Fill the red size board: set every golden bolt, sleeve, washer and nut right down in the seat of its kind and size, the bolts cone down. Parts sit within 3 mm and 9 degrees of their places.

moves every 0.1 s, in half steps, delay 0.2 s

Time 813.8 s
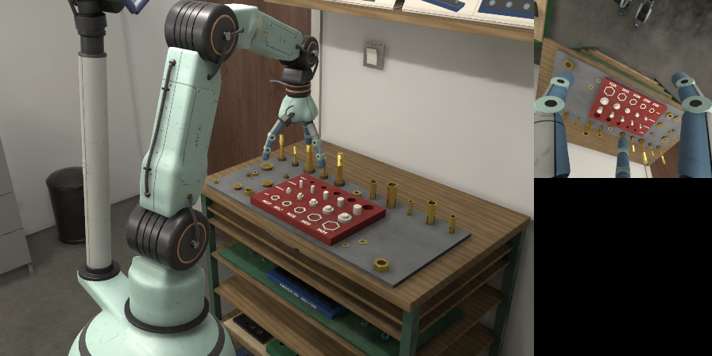C525 R516635576500600499437500578142t500418647i571541647m429541647e471546507

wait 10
R500492500
R502476502e500478500
R502462502e500456502
R504460504e500444504
R502476502500500500500e502458504
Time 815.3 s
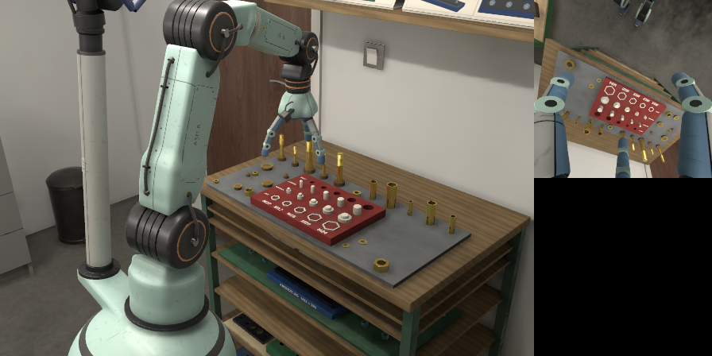C525 R516630576500600500437500578142t500418647i571541647m429541647e470541507

R498490498500500500500e500478502
R494504494
hold
R498496498500500500500
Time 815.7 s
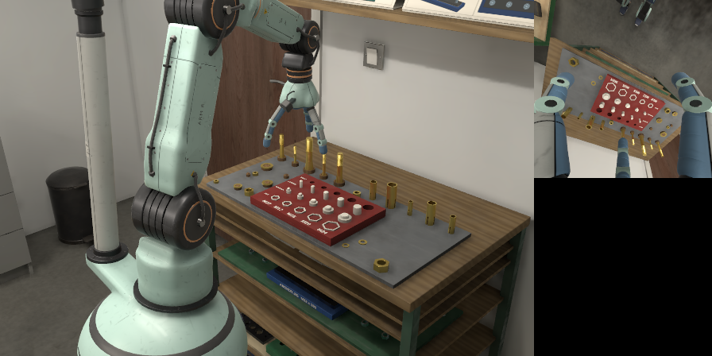C525 R516627576500600499437500578142t500418647i571541647m429541647e471535507

R502496502
hold
B506503501
B518508502
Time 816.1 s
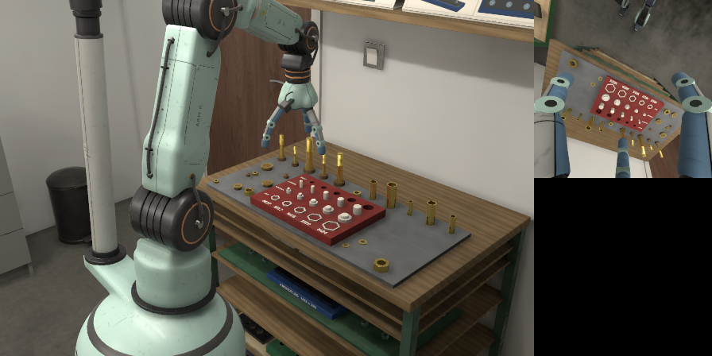C525 R516627576500600499437500578142t500418647i571541647m429541647e471536507

B531514504
B543519506
B551522507
B553523507
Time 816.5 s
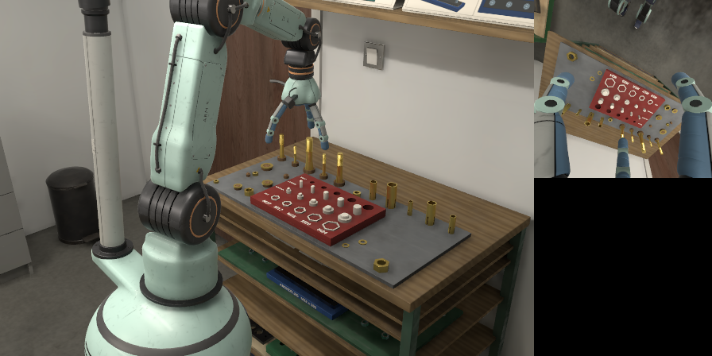C525 R520627588500600500436500577142t500418647i571541647m429541647e476536519

B549522507
B542519506
B531514504
B518508502
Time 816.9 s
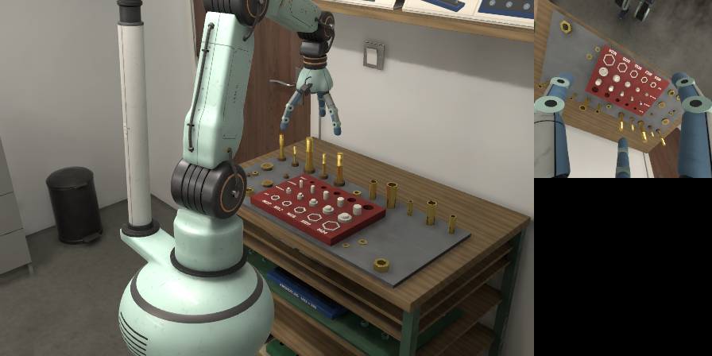C525 R530627613500600499435500576142t500418647i571541647m429541647e486536541

hold
hold
hold
hold
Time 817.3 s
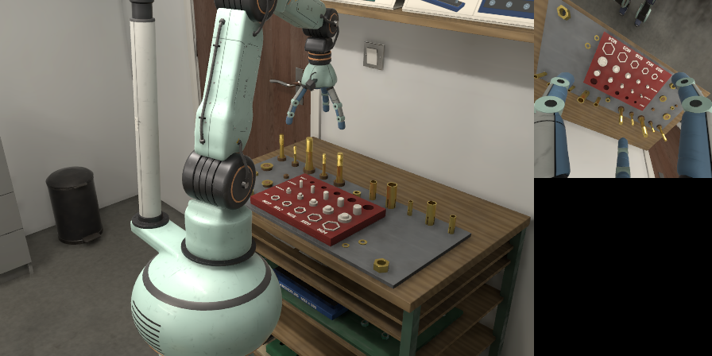C525 R531627615500600499434500575142t500418647i571541647m429541647e488536545

hold
hold
hold
hold
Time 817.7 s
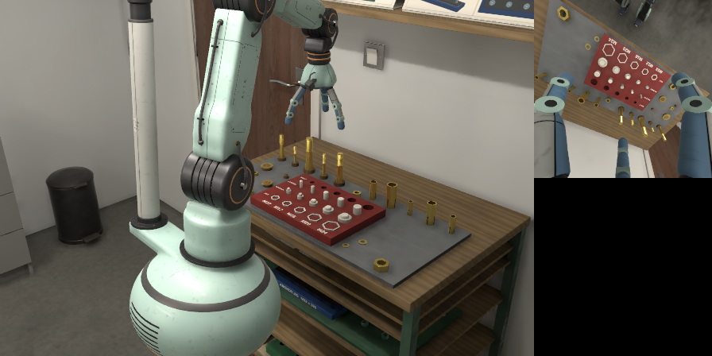C525 R531627615500600499434500575142t500418647i571541647m429541647e488536545

R502496496
R505494492
R513502481500504500500
R520516469500508500500
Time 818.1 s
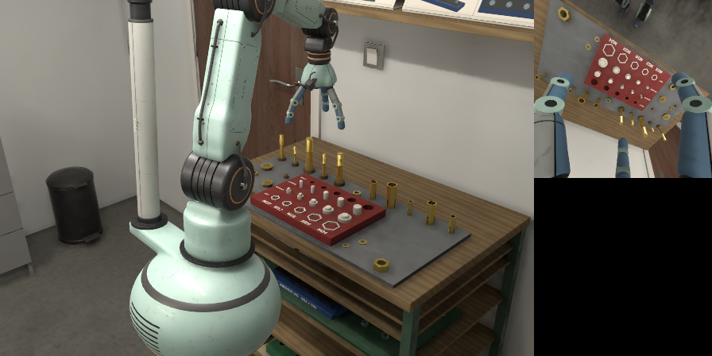C525 R531626614500600499434500575142t500418647i571541647m429541647e488535544

R527532456500516500500
R534546445498522498500
R540554437498528498500
R543560429498534498500
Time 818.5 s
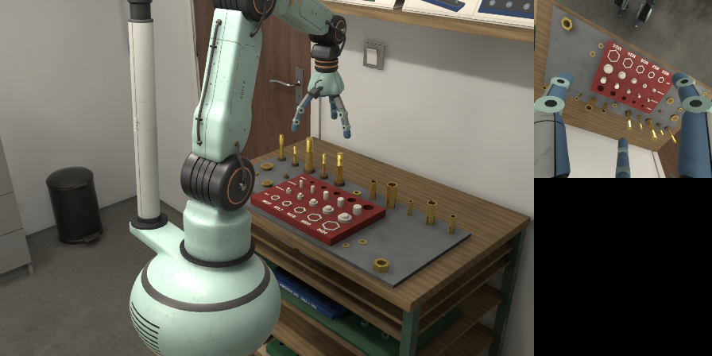C525 R537633605500600499443500582142t500418647i571541647m429541647e489535542

R543560429500536498500
R541560431500534496500
R541560433498536496500
R542560435498536496500
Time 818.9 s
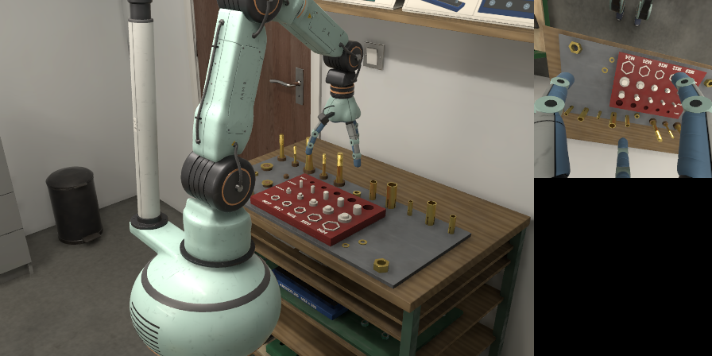C525 R546646590500600499466501594142t500418647i571541647m429541647e492536541

R540562439498536496500
R538566439498536498500
R534572443500536498500
R532578448500536496500
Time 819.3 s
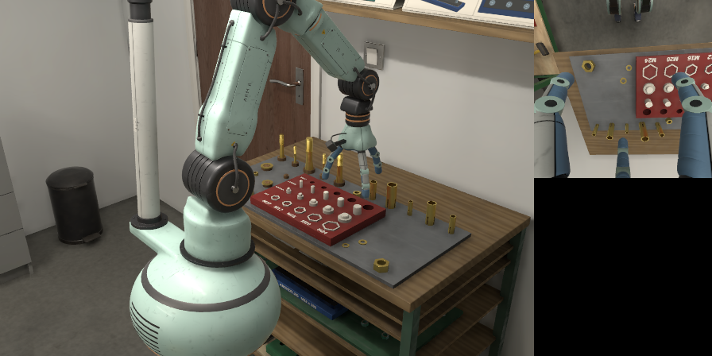C525 R554660576501600498493503600142t500418647i571541647m429541647e500538543

R527586456498536496500
R522592464498534496500
R513596479500530496500
R505592492500526496500
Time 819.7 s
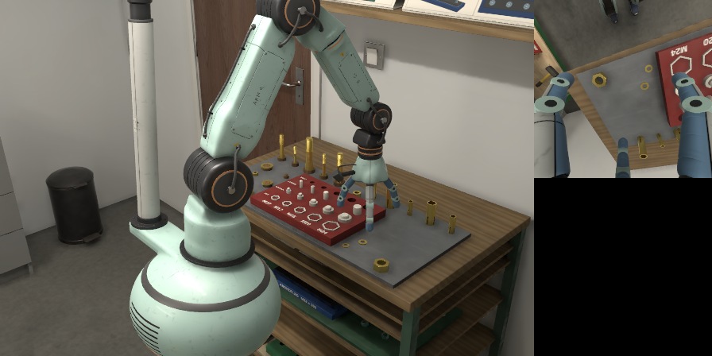C525 R560678566502600496520503598142t500418647i571541647m429541647e513545546

R502578498500516498500
R500562500
R500544500
R498528500
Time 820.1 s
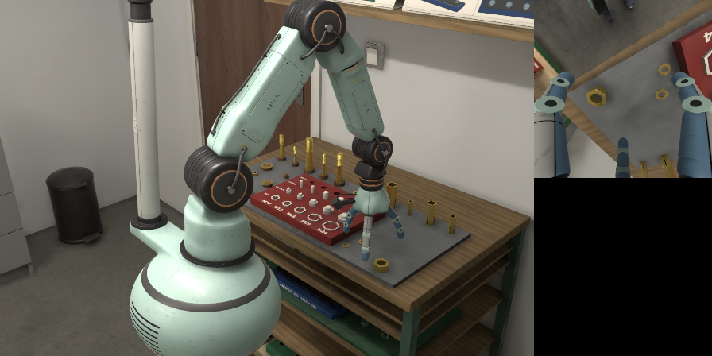C525 R561695565503600496532503595142t500418647i571541647m429541647e525554552

R498516500
R500508500
hold
R500500500
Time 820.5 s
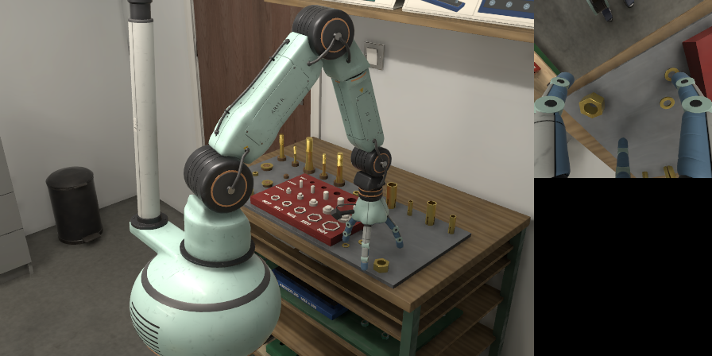C525 R561700565503600496532503595142t500418647i571541647m429541647e528557553

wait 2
R500502500
R500504500
R500506500
R500508500
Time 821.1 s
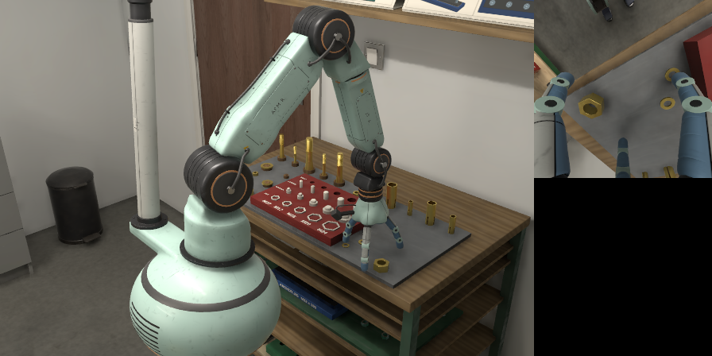C525 R561700565503600496532503595142t500418647i571541647m429541647e528557553

R498508500
R498508500
R500508500
R502508500
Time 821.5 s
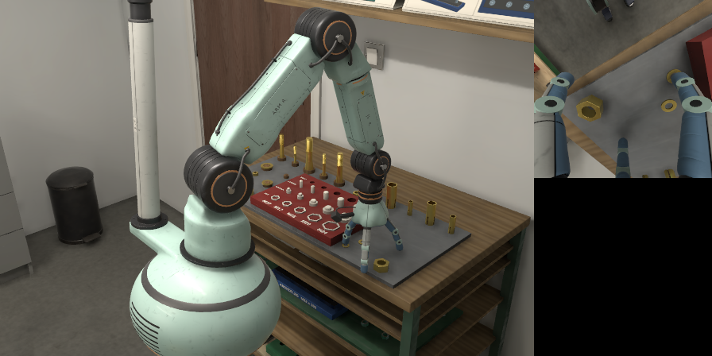C525 R561702565503600496532503595142t500418647i571541647m429541647e529558554

R500506500
R500500500
hold
hold
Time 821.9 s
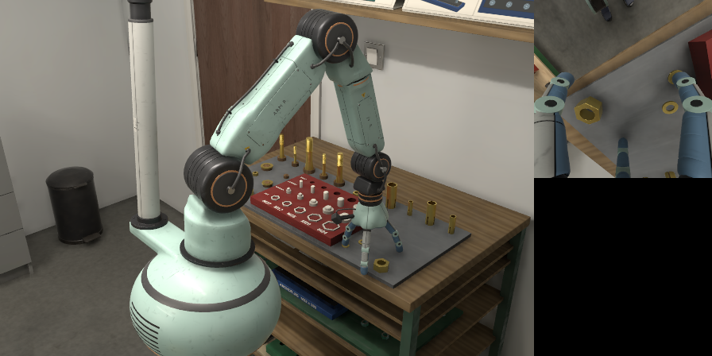C525 R561703565503600496532502595142t500418647i571541646m429541647e530559554

hold
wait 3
R502500498
R504502496
R506502494
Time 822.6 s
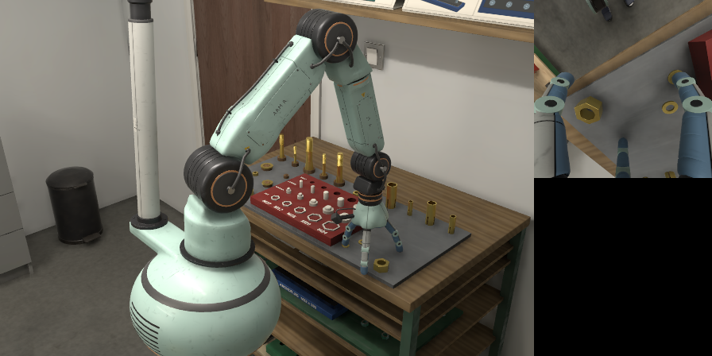C525 R561703565503600496532503595142t500418647i571541646m429541647e530559554

R507502491
R509502489i498499501
R509502487
R509502489i497498502
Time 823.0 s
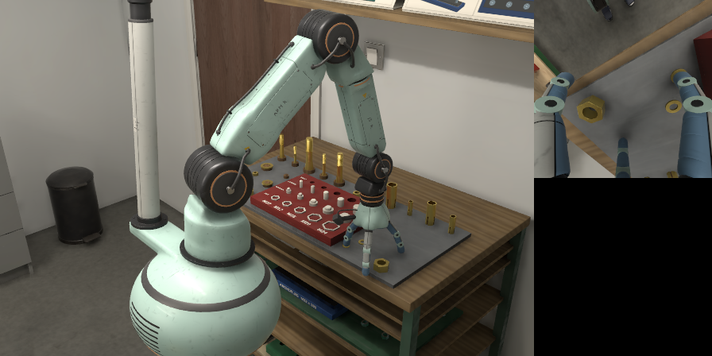C525 R562703563503600496532503595142t500418647i573542646m429541647e531559553

R509500489i496498502
R507500491
R506502496i495497502
hold
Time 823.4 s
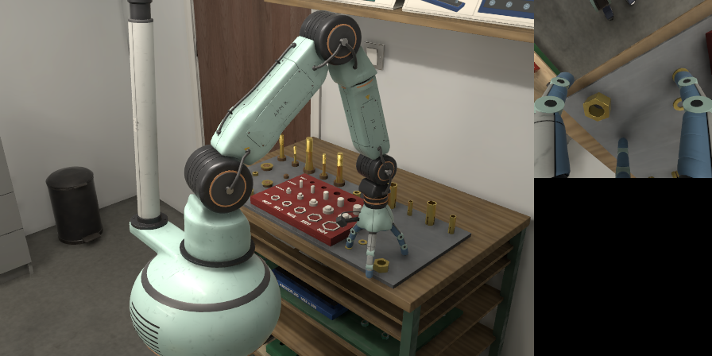C525 R564703561503600496532502595142t500418647i573542646m429541647e532560552

Ri495497502
Ri494497502
hold
hold
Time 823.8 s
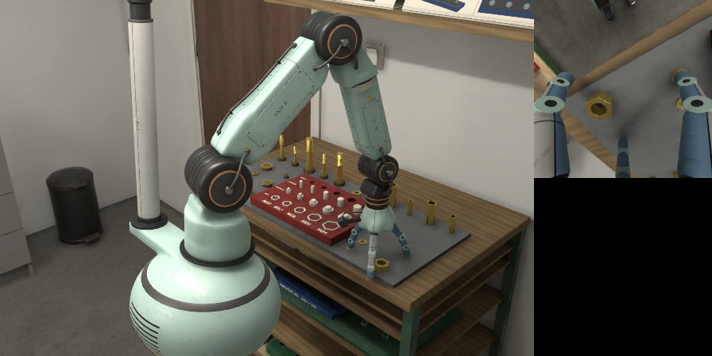C525 R564703561503600497532502595142t500418647i572542646m429541647e532560552

R500498498502500502500i494497503
R502494498506500504500i494497503
R502482498
R500472500i502501499
R500468500i504502498
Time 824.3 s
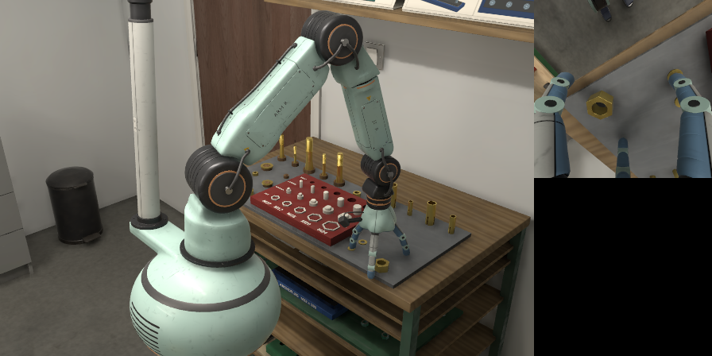C525 R565701561501600500532500595142t500418647i567539648m429541647e531558550

R500472500t500507500i498499498m506497500
R500484500500502500500t500512500i492495499m510494500
R498496502500504500500t500512500i491495500m510494500
R496500504500506500500t500510500i491495500m509495500
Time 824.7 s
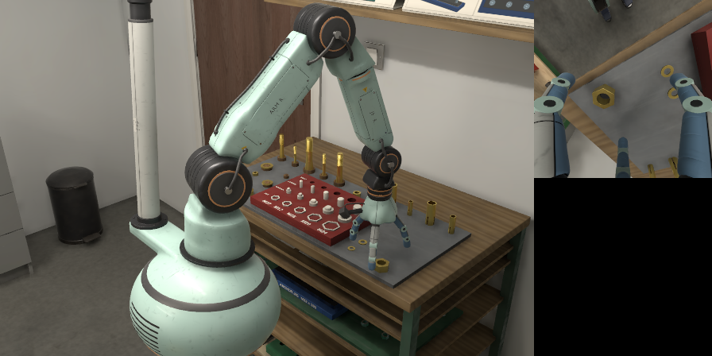C525 R565696561501600500532500595135t500424647i565538647m435538647e528555548

R496500504500506500500t500506500i491495500m509495500
R496500504500508500500t500505500i491495500m509495500
R494500506500512500500t500505500i491495500m509495500
R493500509500514500500t500506500i491494500m509495500
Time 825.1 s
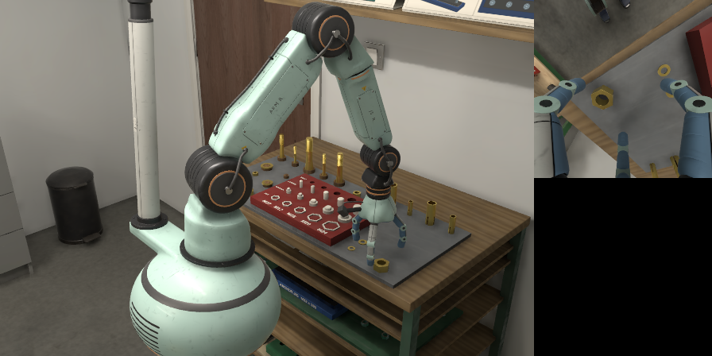C525 R564696562501600499537500593111t500435647i554531647m446531647e527555549

R493500509500516500500t500507500i490494500m509495500
R493500509500518500500t500508500i490494500m509494500
R493500509500518500500t500508499i490494497m510494498
R491500511500520500500t500508500i490494493m510494494
